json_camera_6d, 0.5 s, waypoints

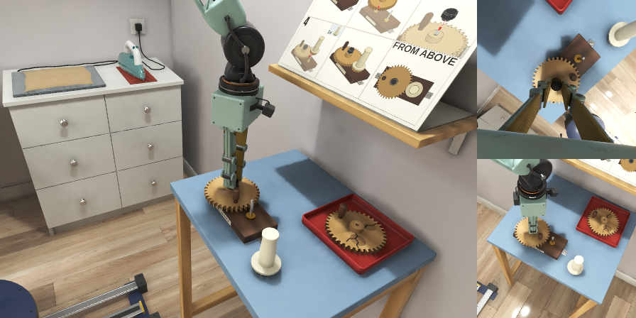R -14 44 874, -6 84 53, -41 46 -78, 29. Camera 594, 6 -84 -53
{"arm": {"position": [-0.014, 0.044, 0.874], "rotation": [0.908, 0.271, -0.321, -0.415, 0.464, -0.783], "gripper": 0.029}}

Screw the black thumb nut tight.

{"arm": {"position": [-0.014, 0.045, 0.875], "rotation": [0.314, 0.523, -0.792, -0.947, 0.118, -0.297], "gripper": 0.021}}
